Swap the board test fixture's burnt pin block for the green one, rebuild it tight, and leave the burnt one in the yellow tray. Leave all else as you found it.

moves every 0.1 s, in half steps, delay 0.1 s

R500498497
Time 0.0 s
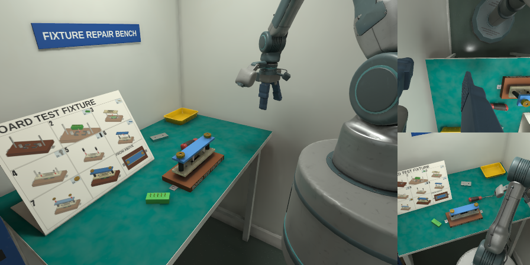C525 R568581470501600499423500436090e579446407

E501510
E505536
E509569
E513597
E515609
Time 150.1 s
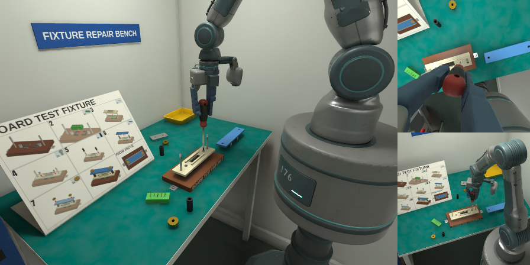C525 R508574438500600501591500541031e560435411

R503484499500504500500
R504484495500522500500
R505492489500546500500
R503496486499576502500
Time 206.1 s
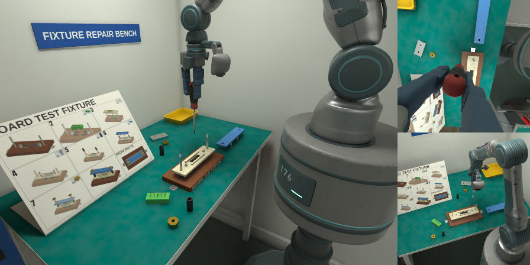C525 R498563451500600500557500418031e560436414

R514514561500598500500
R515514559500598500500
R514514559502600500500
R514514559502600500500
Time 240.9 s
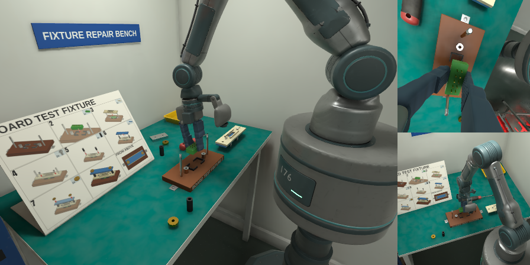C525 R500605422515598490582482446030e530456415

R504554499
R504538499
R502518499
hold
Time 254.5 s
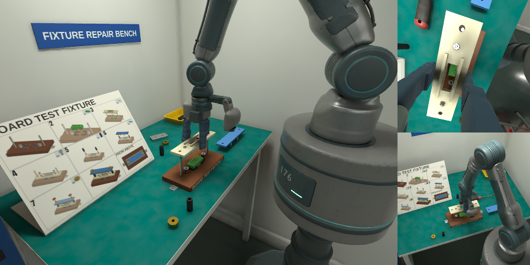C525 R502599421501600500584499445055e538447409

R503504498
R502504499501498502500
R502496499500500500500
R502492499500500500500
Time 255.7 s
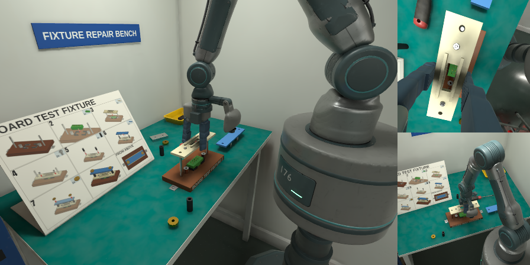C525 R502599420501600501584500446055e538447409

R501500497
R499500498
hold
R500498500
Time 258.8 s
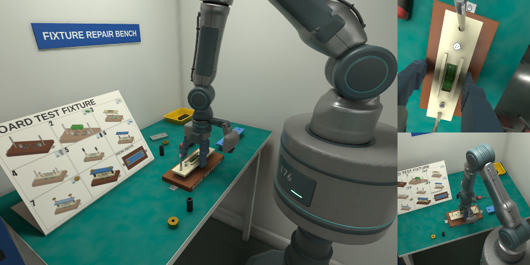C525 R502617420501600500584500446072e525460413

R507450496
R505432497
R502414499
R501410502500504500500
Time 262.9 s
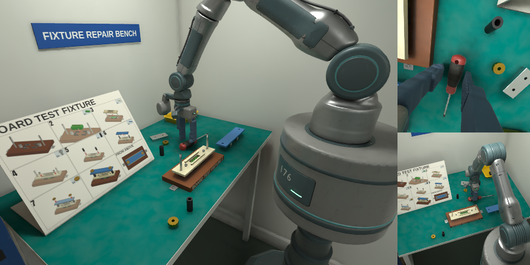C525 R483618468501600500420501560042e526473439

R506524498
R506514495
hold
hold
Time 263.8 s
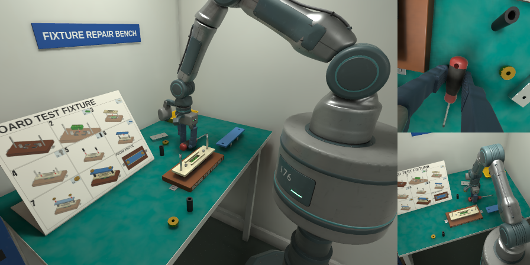C525 R484622468501600500420501560033e525476440

R502498499
R502498499501498502496
hold
R502498499500500500500
hold
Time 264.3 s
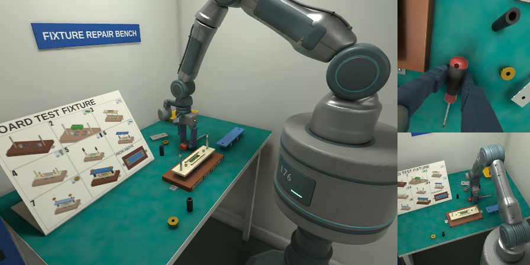C525 R484622468500600500420500560033e525476440

hold
R502472499
R503448498500498500500
R504428495500488500500
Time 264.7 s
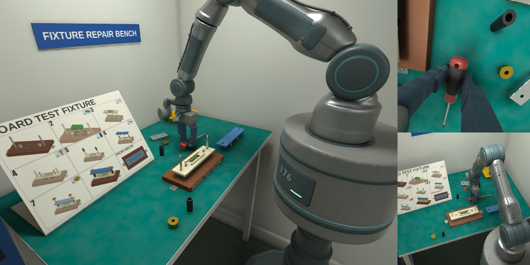C525 R484617468500600500420500560033e527472439

R504430492500478500500
R500438490500466500500
R503452486500456500500
R503456480500438500500
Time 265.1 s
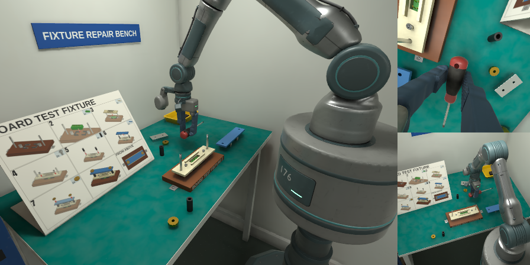C525 R484605466500600500408500540033e532464435

R502452475500420500500
R504446472499408498500
R504446471499404496500
R505448470500402492500
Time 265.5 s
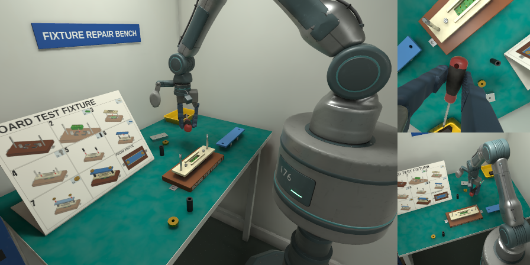C525 R484595460501600500403501478033e535456429

R507454469499402485500
R509460469498406475500
R509464472499408466500
R508470474500412456500
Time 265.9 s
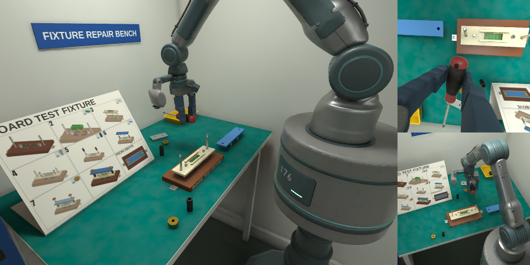C525 R485587455516599504441513420033e535454423

R510474474501414449500
R513480477502420442500
R514482480504424437500
R513486483509426432500
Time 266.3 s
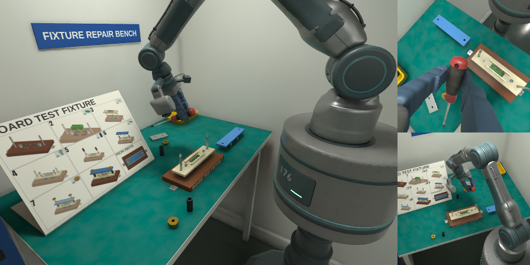C525 R487582450546585524504525403033e524462414

R510488483512428433500
R508490484514432434500
R506490485513436439500
R503492488510448451500
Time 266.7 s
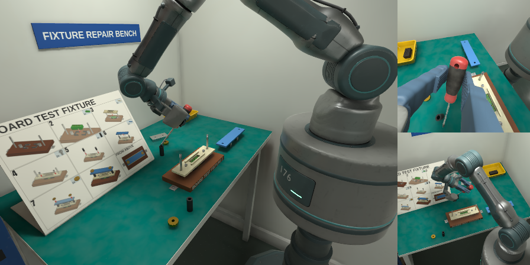C525 R488580447560556557559517421033e513473402

R504494491508460462500
R504500493506468471500
R502506494505472474500
R503518494504480481500
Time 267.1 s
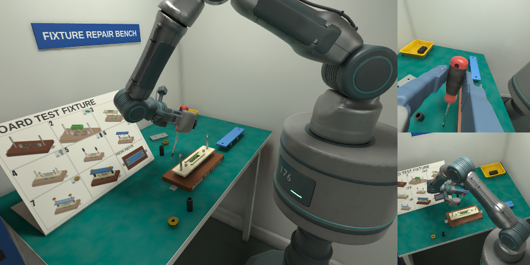C525 R488580446554539574580503440033e509478395

R503526497502490490500
R503518498
R502506499
hold
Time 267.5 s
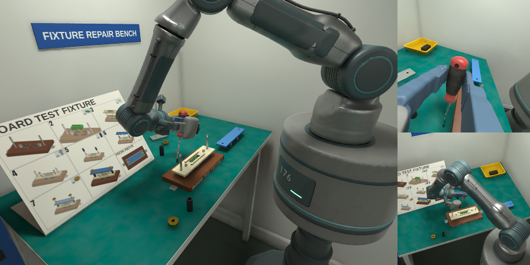C525 R488584445553536577583499444033e507482394

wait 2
R502500499
R502504499
R503506498
R503508498
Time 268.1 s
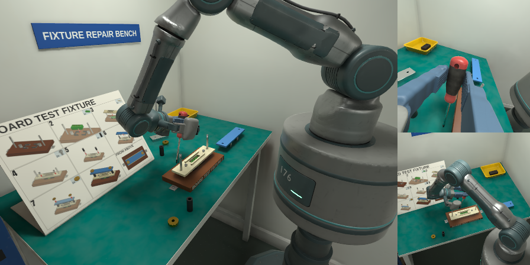C525 R488585446553536577582500443033e507483394

R502496499
hold
hold
hold
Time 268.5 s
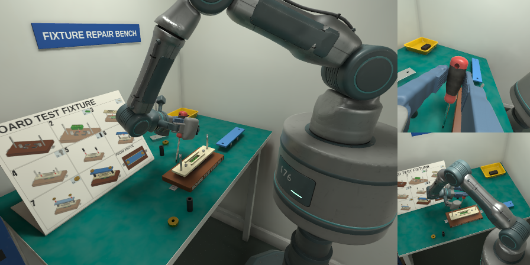C525 R488585446553536577582499443033e507483394

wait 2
R503500498
R503506498
R503508498
R502508499
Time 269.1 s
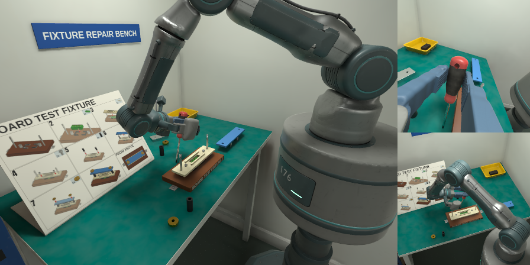C525 R488585446553536577582500443033e506483394

R494504487495498503500
R481500469487498509500
R472502456480498516500
R472506454473500521500
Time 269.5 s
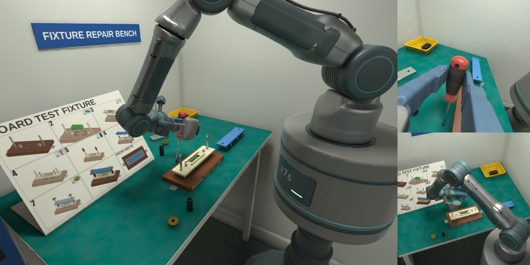C525 R486585442551541576583500444033e508480392

R476508461469500521500
R483510473469500522506
R491508484469500522500
R498508490469500522500
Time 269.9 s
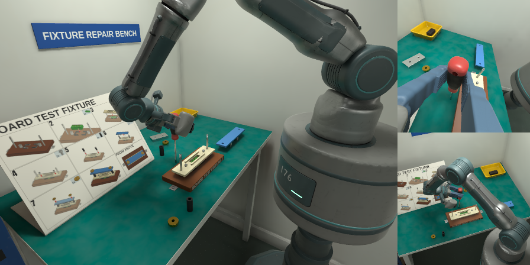C525 R481585436544561565583501444032e514471393

R498508494469500522500
R499508496469500522500
R501508497469500522500
R501508497470500520500
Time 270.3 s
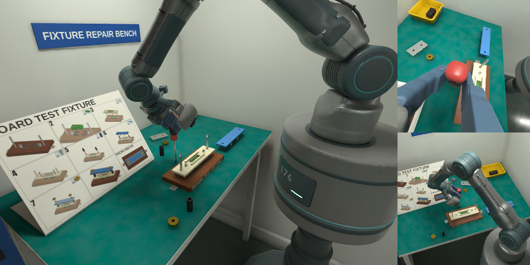C525 R480586434534580550583500444032e521461398

R501508497470500520500
R502508496469500522500
R503506498470500523500
R503506498469500522500
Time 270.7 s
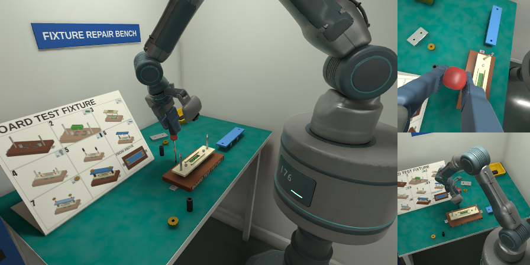C525 R480587434521593531583500444032e528454404

R501508497470500520500
R501508497470500520500
R502506496472500519500
R503506498474500518500
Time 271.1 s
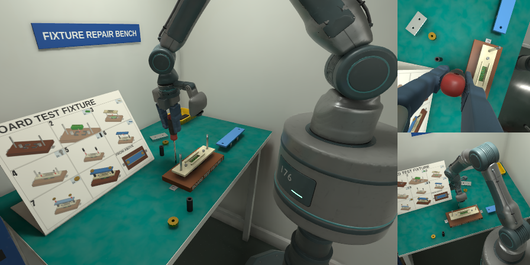C525 R479588433507599512583501444032e534450410

R503506498480500514500
hold
hold
hold
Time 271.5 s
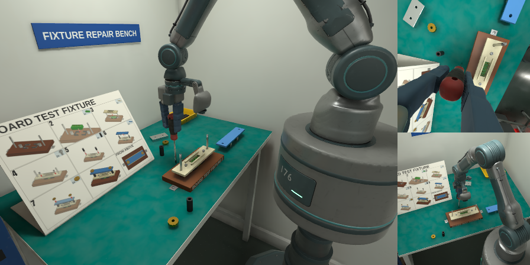C525 R479588433499600501583501444031e536449413

hold
R504506499497500499490
hold
hold
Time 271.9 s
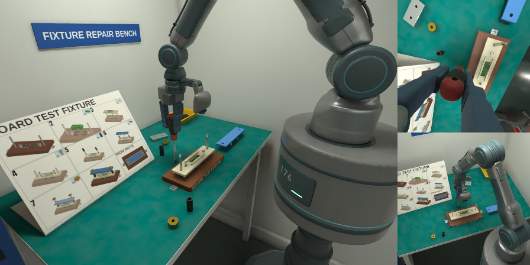C525 R479588433499600500583501444031e536449413

hold
hold
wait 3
R503486498
R505474497
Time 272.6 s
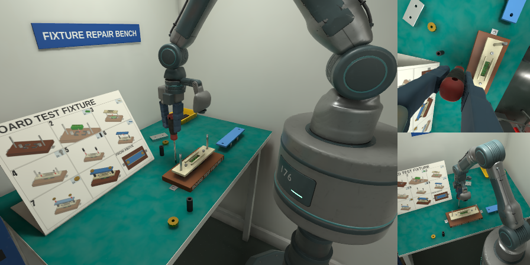C525 R479588433499600500583501444030e537449413

R503462498
R506460498
R503458498
R502460499
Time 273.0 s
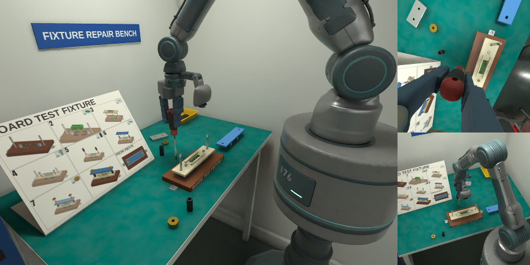C525 R480581433500600500583500444030e541445412

R502460499
R503460498500498500500
R508470490500482500500
R513480479500462500500
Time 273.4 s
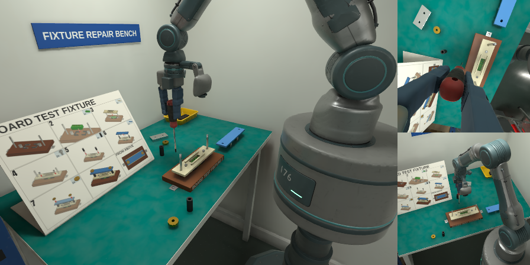C525 R480573433500600500584500445030e545442410

R521486466500438500500
R527488455500420500500
R530490447500404500500
R530496444500398498500
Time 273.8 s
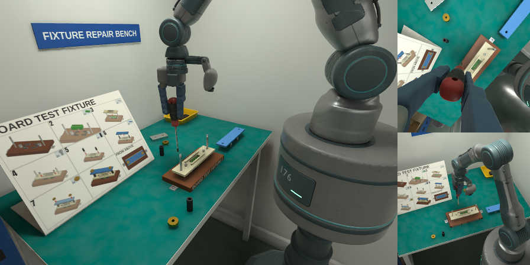C525 R484571425500600499600500491030e549439406

R528500446500406498500
R525504454500418500500
R519502466499440502500
R514502478500460500500
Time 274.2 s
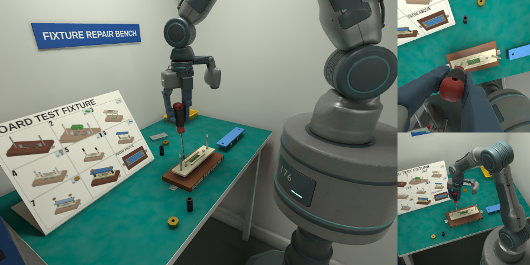C525 R489572415501600500585499553030e552437402

R508500488500480500500
hold
hold
hold
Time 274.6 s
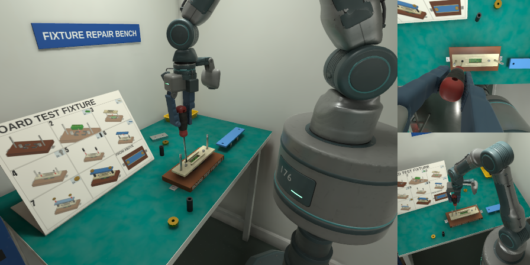C525 R490572413501600500577499564030e552437401

R500502500
R499510502
R499514502
R503514500500504500500
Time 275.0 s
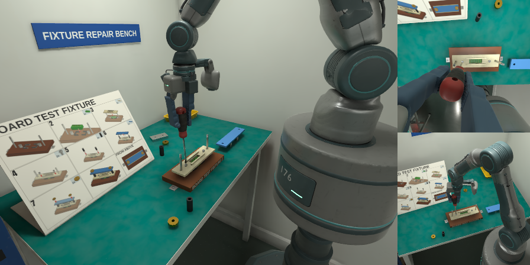C525 R489574414501600500577499563030e550438401

R504506498502522501500
R507502495499546502500
R506502495500576500500
R505504496498600499500
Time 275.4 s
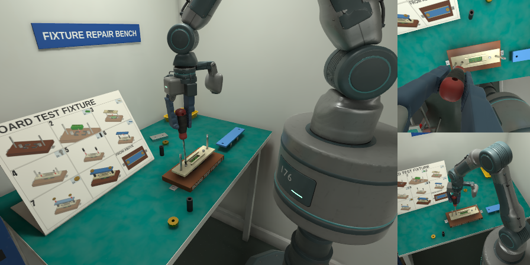C525 R490575413501600500593499536030e550438401

R504504495498610499500
R505504495498612500500
R504504494500614500500
R503504493500614500500
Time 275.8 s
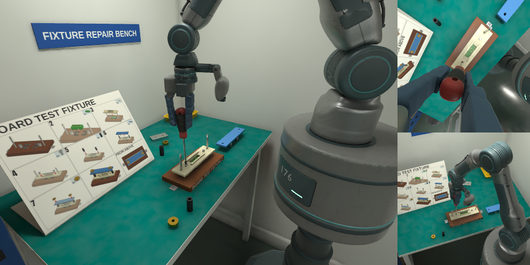C525 R490575412500600499591499458030e550438401

R502504495500612500500
R499502496498612501500
R500502497499614501500
R499502497500614500500
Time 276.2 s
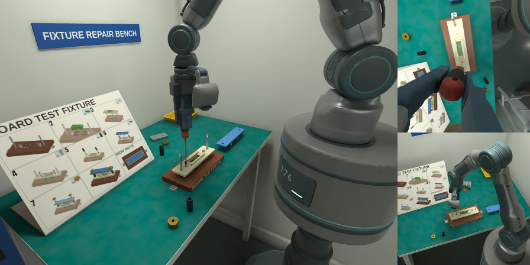C525 R489575412500600499532499405030e550438401

R499502497500612500500
R498502498500612500500
R498502500500614500500
R498502501500614500500
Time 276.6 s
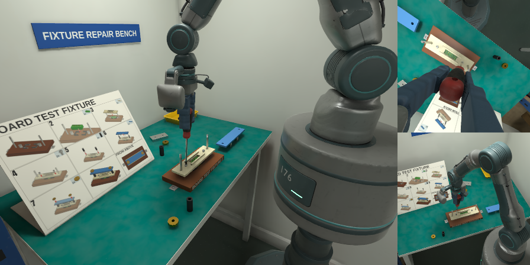C525 R488575411499600499453499412030e550438401

R499502503500614500500
R500502503500612500500
R502502504500612500500
R503502504500614500500
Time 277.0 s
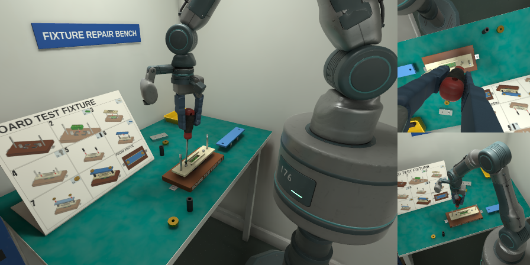C525 R487575412499600500404499473030e549439401

R503502503501614498500
R504502504500612498500
R505502503500612498500
R505502502502610499500
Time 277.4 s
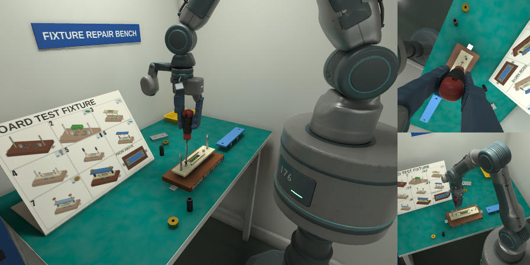C525 R487575413499600500414499552030e549439401

R506502501502590499500
R506502500501566499500
R506502499500536500500
R504502498500514500500
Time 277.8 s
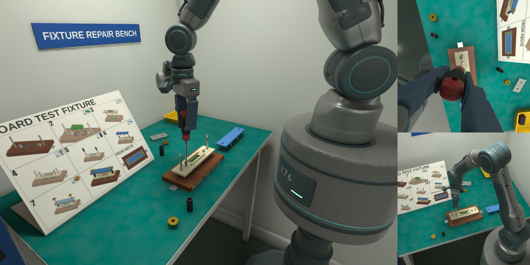C525 R488575413500600501449499586030e549439401

R504502498
hold
R504500497
R504494500498500499500
R504486500497496501500
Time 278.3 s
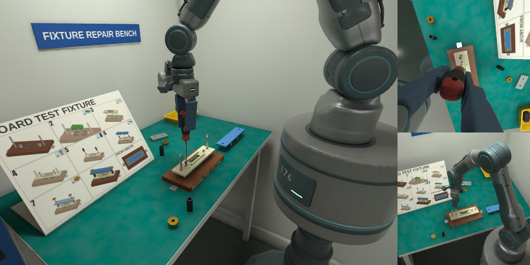C525 R487575413500600501451499587030e549439401

R504484497497478501500
R502490497500452500500
R500496496500424500500
R501496493500402500500
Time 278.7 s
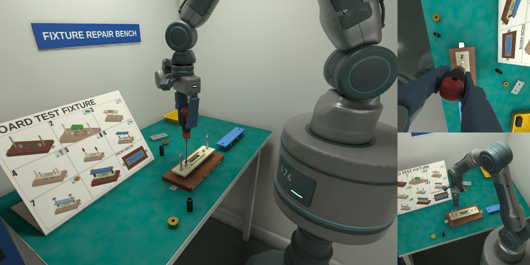C525 R488574413500600500432500573030e550438401

R502494493501390501500
R503494493501388502500
R504496494500390500500
R505496495500390500500
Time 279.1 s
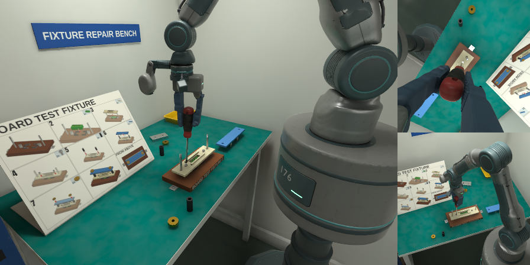C525 R487573412500600500400500503030e550438401

R506496494500388500500
R507496496500388500500
R508496497500388500500
R507496498500388500500
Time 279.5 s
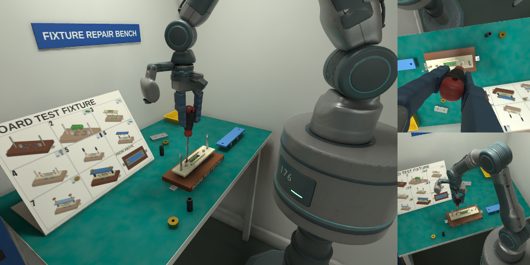C525 R488573411500600500429500430030e551438400

R509496498500388500500
R509496500500388500500
R507496502500388500500
R506496501500388500500
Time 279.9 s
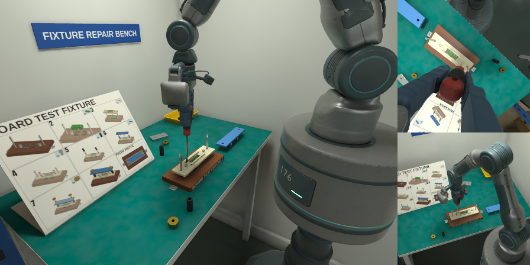C525 R489573411500600500502500400030e552437400

R506496503502388500500
R505496504502388501500
R505496503502388501500
R503496503501388501500
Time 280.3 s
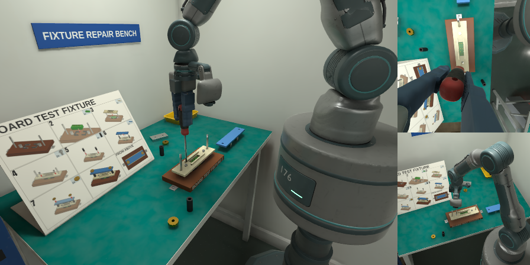C525 R490573412500600500574500433030e552437400

R502496503501388502500
R502496504500388500500
R501496504502390500500
R500496504502392500500
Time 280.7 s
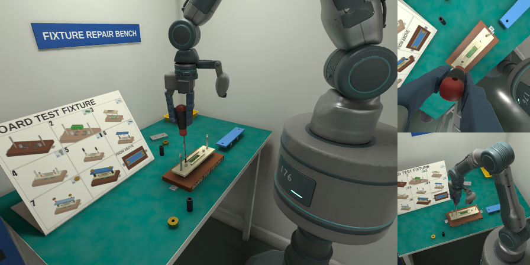C525 R490572413500600500600500508030e552437401

R500496502502410502500
R500496500501434503500
R503496499502466501500
R504496498500488500500
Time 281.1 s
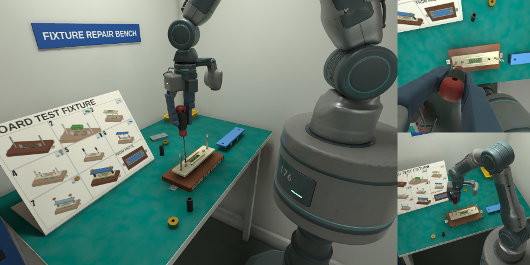C525 R489572414500600500579500562030e552437401

hold
hold
R503504500500500500500
R502510501
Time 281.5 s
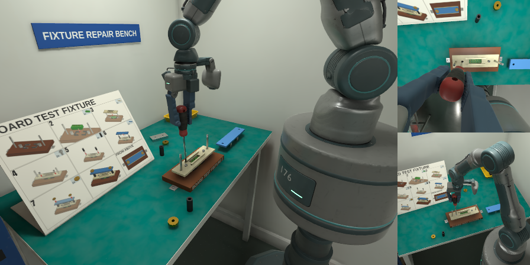C525 R490572414500600500577500563030e552437401

R500514500
R501514498500502500500
R505508497500522500500
R507502495499546502500
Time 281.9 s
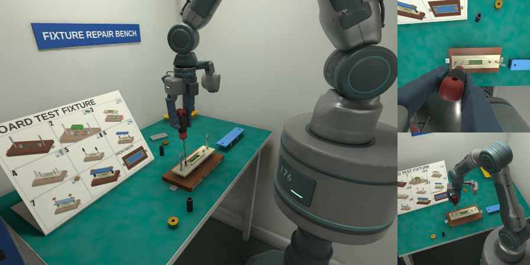C525 R489575414500600500578500562030e550438401

R507500493500576500500
R505500491498598499500
R503500493498610499500
R503502492498612500500
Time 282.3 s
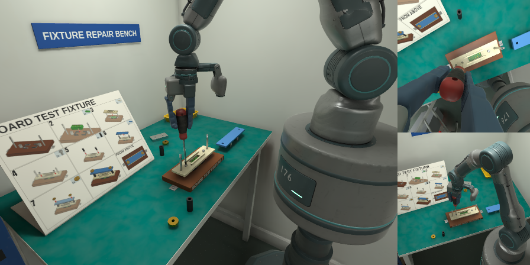C525 R490575413500600501600500509030e550438401

R502502492498614500500
R501502494498614500500
R499502494498614501500
R499502496498612501500
